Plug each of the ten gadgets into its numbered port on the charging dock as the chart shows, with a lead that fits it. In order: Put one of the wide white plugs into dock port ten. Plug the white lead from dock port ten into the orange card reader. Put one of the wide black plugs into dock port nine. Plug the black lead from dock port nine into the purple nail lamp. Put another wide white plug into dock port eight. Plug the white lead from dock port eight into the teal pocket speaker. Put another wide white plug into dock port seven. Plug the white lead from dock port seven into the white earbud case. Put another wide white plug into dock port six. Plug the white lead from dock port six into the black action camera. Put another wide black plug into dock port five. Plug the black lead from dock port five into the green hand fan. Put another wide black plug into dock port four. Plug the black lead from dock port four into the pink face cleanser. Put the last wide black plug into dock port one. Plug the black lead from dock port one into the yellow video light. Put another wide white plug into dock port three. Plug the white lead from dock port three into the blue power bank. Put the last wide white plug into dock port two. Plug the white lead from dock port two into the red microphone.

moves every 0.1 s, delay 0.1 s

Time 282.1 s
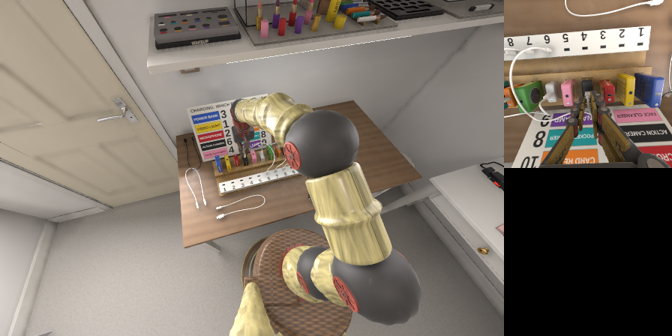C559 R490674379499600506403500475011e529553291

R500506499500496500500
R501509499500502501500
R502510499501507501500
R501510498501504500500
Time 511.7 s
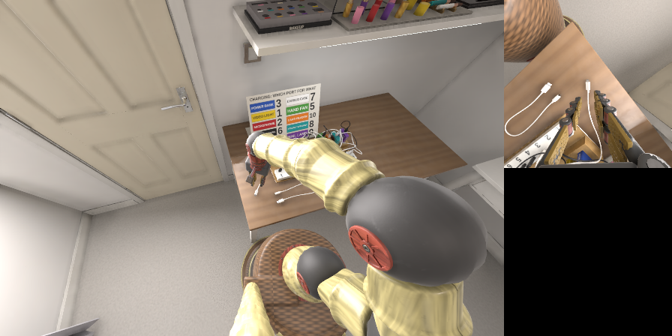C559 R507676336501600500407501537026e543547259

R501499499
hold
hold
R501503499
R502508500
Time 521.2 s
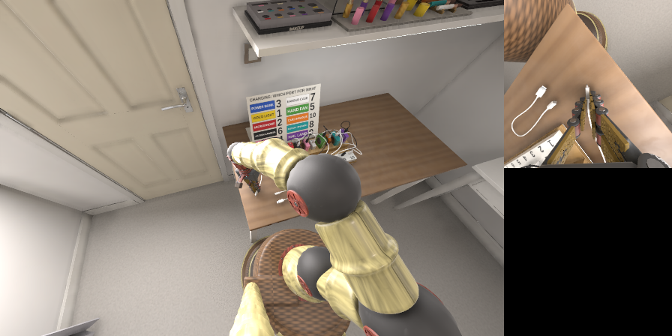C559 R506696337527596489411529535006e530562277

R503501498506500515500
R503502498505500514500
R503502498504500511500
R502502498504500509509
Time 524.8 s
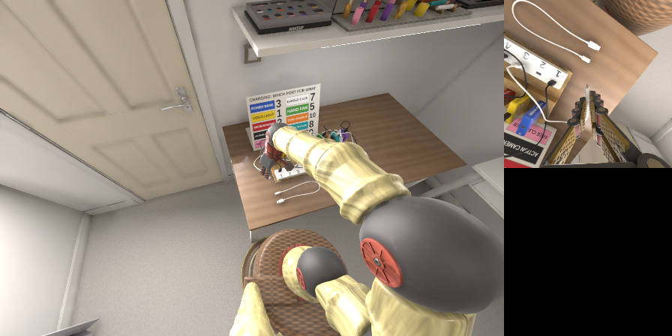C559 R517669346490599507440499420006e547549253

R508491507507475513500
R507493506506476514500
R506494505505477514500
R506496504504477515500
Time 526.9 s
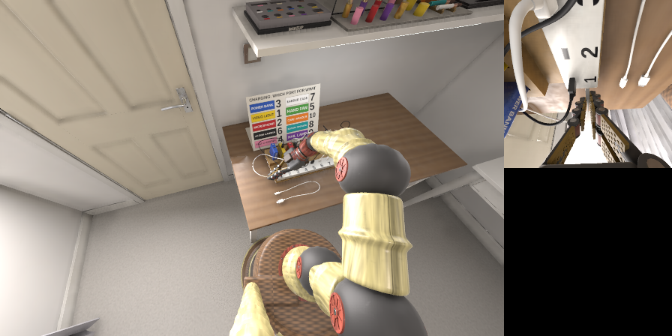C559 R526689352438577482527500404006e555567286

R506497501
R507497501501501498500
R505496501503501493500
R502496499504500487500
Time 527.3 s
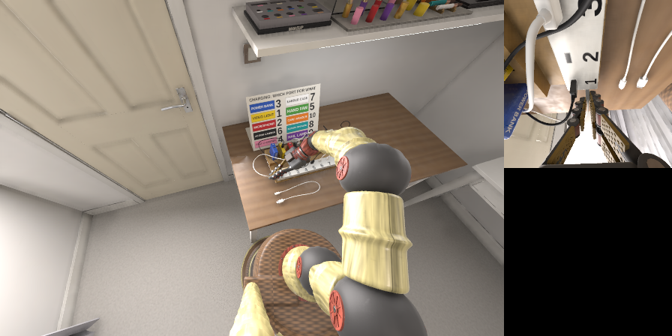C559 R528689352439577482527500404007e556567286

R501496499505499484500
R500497499505499483500
R500497500505500482500
R501496500505500482500
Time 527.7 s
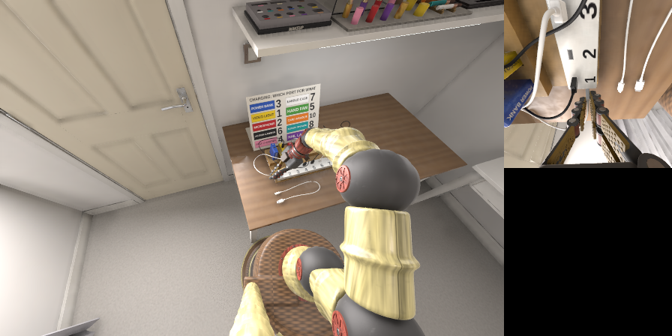C559 R528688352456589488528500404008e551562279

R501496499505500483500
R501497499505500483500
R500497499505500483500
R500497499505500482500
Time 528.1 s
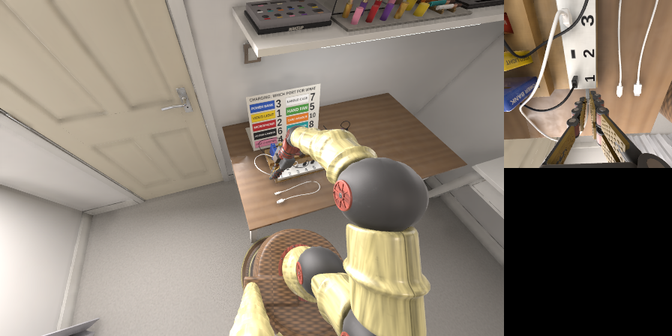C559 R528687352481598494527500404008e547558272

R500497499505500482500
R500498499505499483500
R501498499505499483500
R501498500505500483500
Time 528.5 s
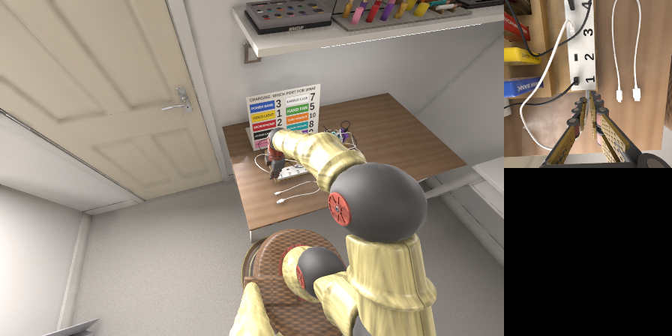C559 R528687352506600501528500404008e543556269

R501498500505500486500
R501498499504500490500
R501498499502500495500
hold
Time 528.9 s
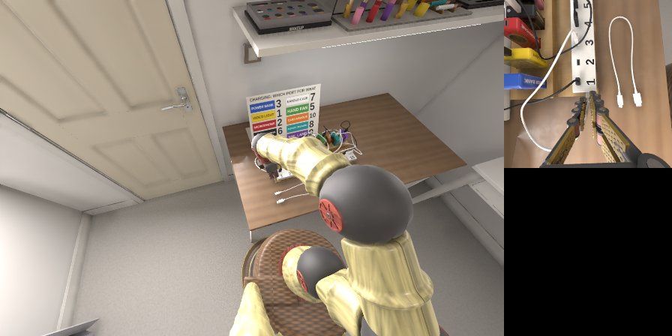C559 R528687352526596508528500404008e540557269

Re500509499
R501499499500500500490
hold
hold
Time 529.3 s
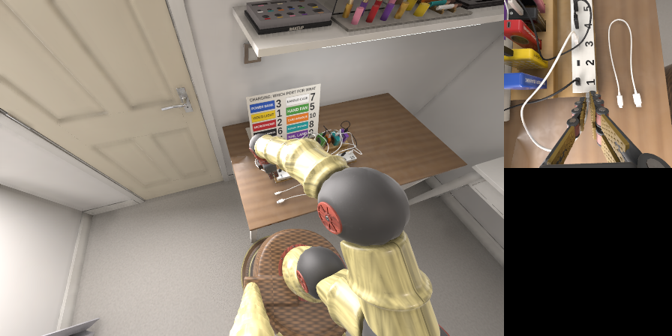C559 R528687352528596508528500404007e540559268

hold
hold
hold
hold
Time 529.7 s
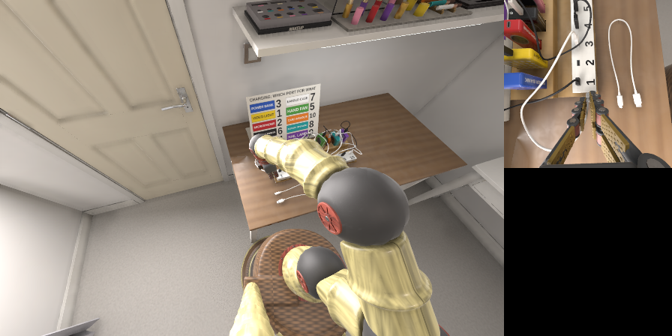C559 R528687352528596508528500404007e540559268

hold
R501498499
R499497498
R496494498
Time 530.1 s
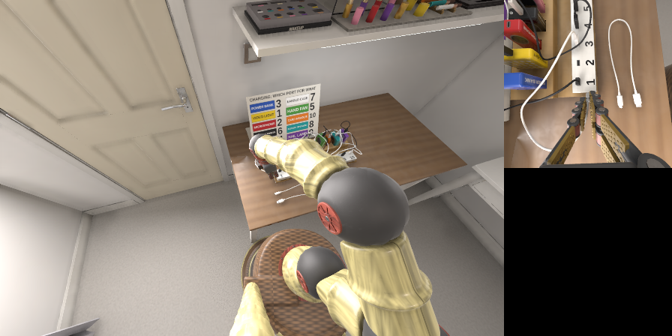C559 R528687352528596508528500404006e540559268

R493491497
R493488497
R495489497
R498490498
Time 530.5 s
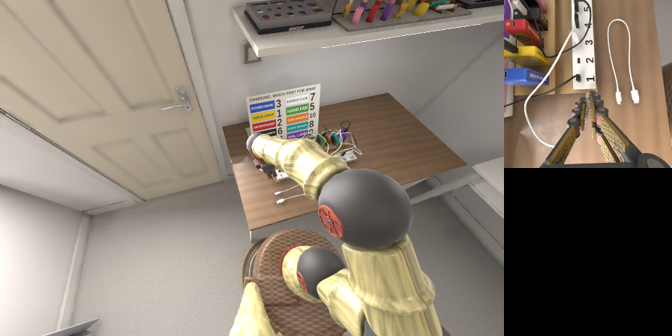C559 R525684351528596508528500404006e540558267

R500494499
hold
Re499506501
hold
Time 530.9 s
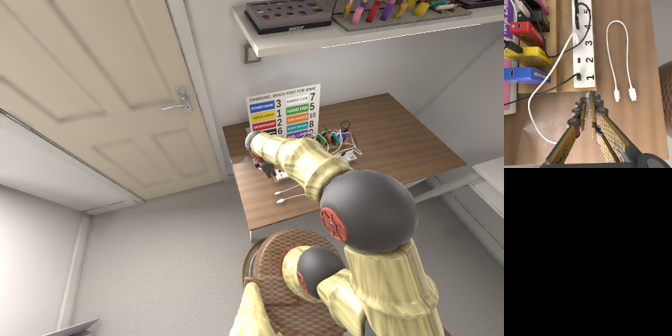C559 R524682351528596508528500404006e540557266

hold
R501492499
R501483499
R501468500
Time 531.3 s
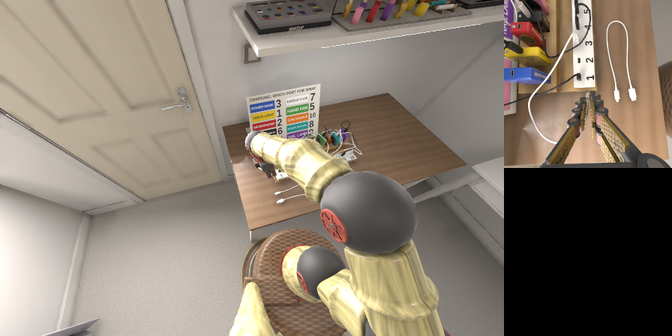C559 R524681351528596508528500404006e540557265

R501457502499500501500e506490489
R502452507498501504500e507490491
R503454512497501507500e505492497
R505464523497501511500e502493508
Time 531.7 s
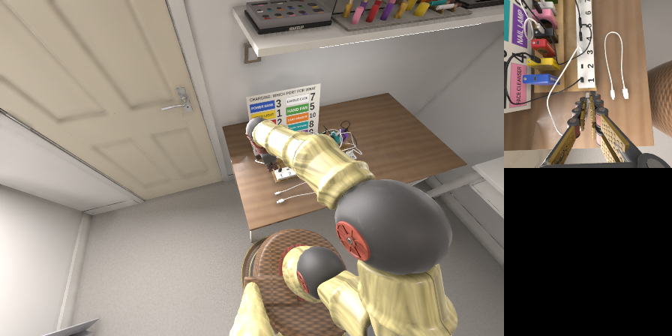C559 R524665353525596507528500404006e543553260

R507475533496501513500
R509485541496501513500
R509492543497501512500
R508495541498500511500
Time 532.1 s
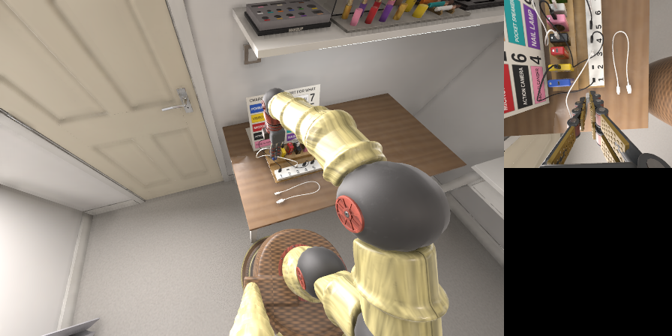C559 R527654366508600501526499404006e543551269

R507495535499500510500
R504498527500501508500
R501501519500501506500
R499503512500500504500
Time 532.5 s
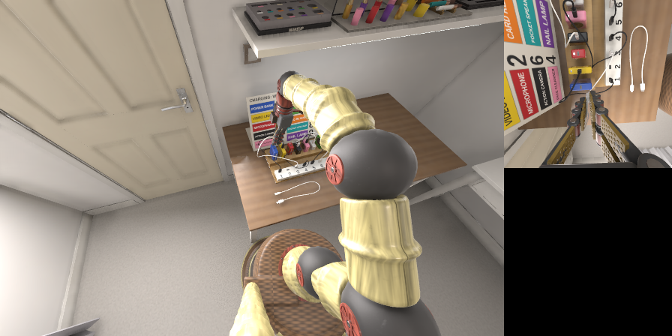C559 R529653381494600498526499403006e544554282

R499504506500500503500
R499503502
hold
R500499499
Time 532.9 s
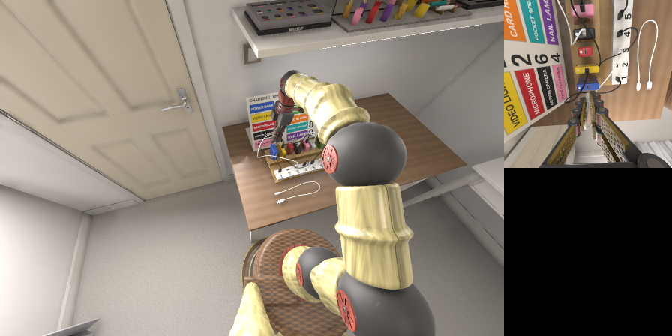C559 R528655385489599497525500403006e545555286

hold
R501499499
hold
hold
hold
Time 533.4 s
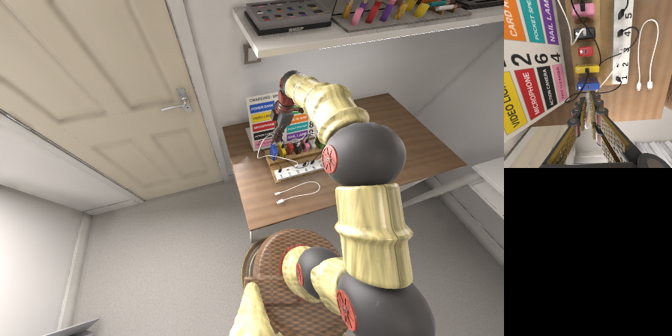C559 R528656385489599497526500403006e545555287

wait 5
R502503499
R504507499500500501500
R505511499
R505511499500500501500
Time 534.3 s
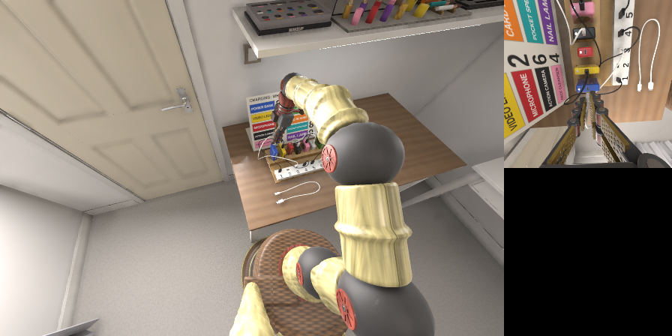C559 R529658385488599497526500403006e545556287

R503511499
R502509499
R501506499
R500503499
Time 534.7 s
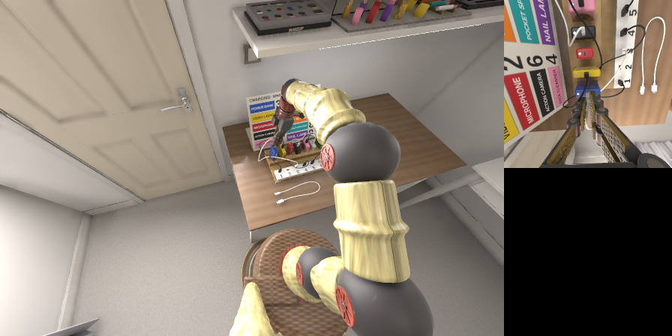C559 R530663385488599497526500403006e545557289

R499503498
R499504498
R499504498
R499506498
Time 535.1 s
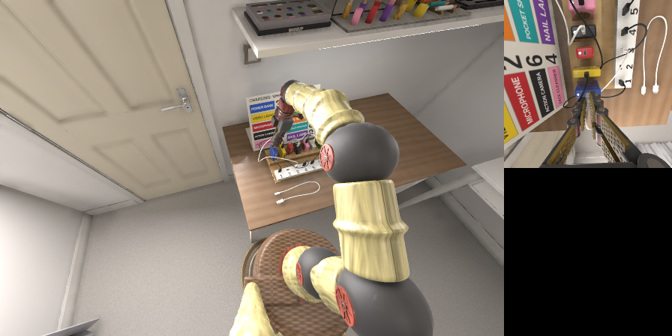C559 R529664385488599497526500403006e545558289

R499508498499498501500
R500510498500496501500
R500513498500501500500
R500514498500507500500
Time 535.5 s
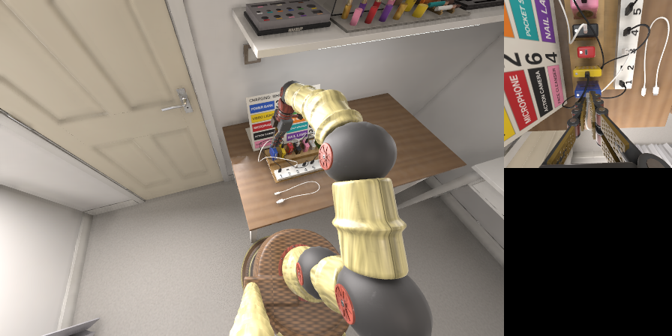C559 R529665386488599497528501404006e545558290

R500513498499504501500
R500513498499499501500
R500513497499497501500
hold
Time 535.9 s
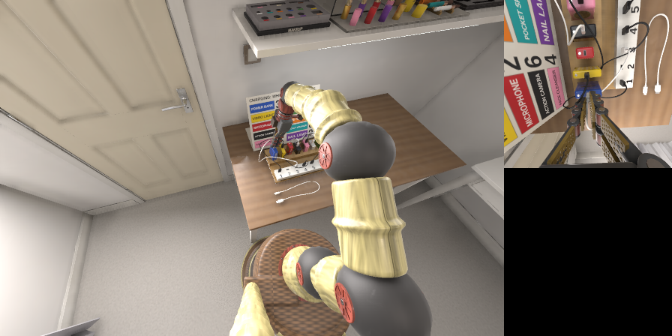C559 R529665387488599497525501403006e545559292

hold
R499513497499502500500
R499513497499504500500
R499513497500505501500
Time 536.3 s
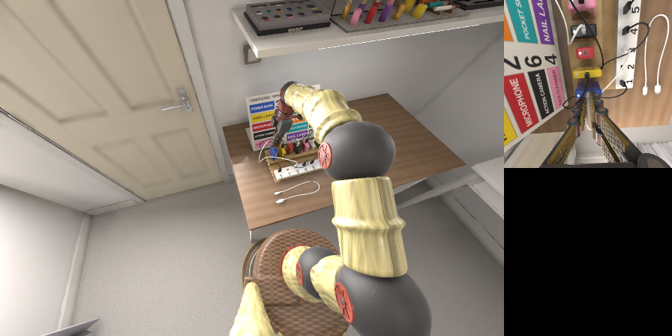C559 R529665387488599497524500403006e545559292

R500513497500504501500
R500513497499501501500
R500513497499497500500e500508504
R500513496499494500500
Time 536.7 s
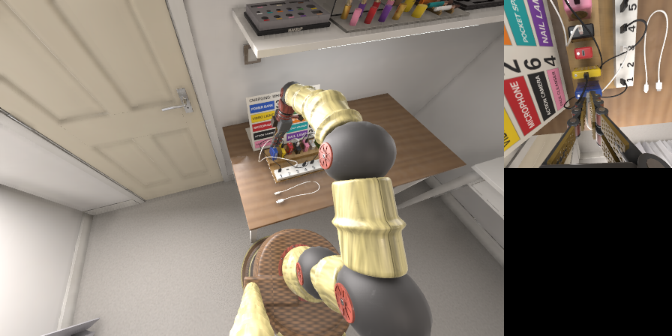C559 R529665387488599498521500402006e545558292

R500513496500493501500
R500513497500493501500
R500513497499494500500
R499513497499498500500
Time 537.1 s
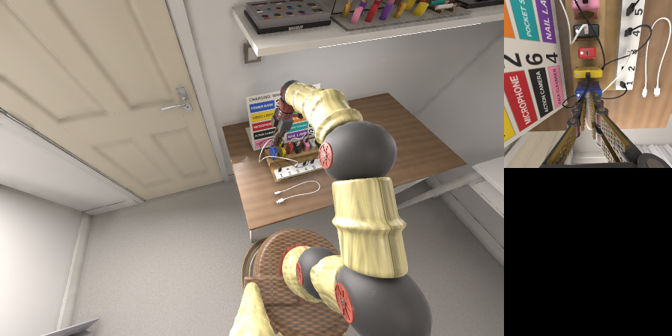C559 R529664387488599497530501404006e545558292

R499513497499502501500
R500513497500504501500
R500513497500504501500
hold
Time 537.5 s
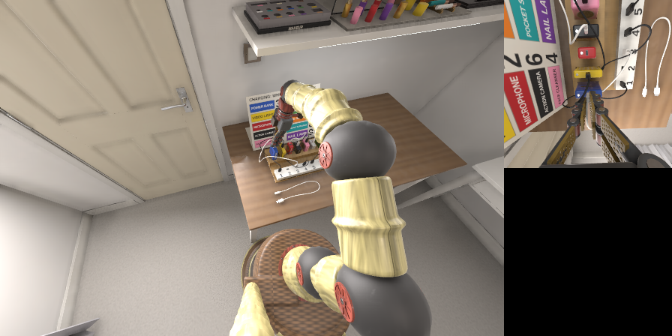C559 R529664387488599497527501404006e545558292

R500513497499501500500
hold
hold
R500512497
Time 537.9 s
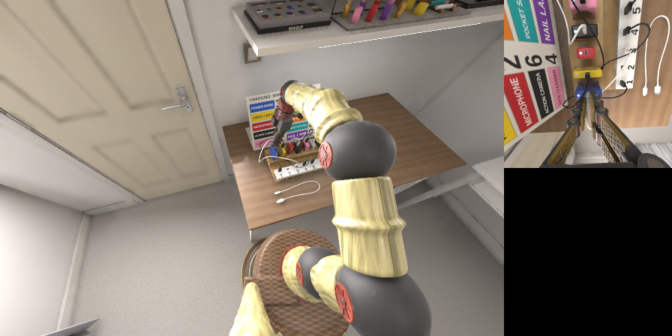C559 R529664387488599497526501403006e545558292

R500510497
R500507497
R500504497
R500500498
R501497498
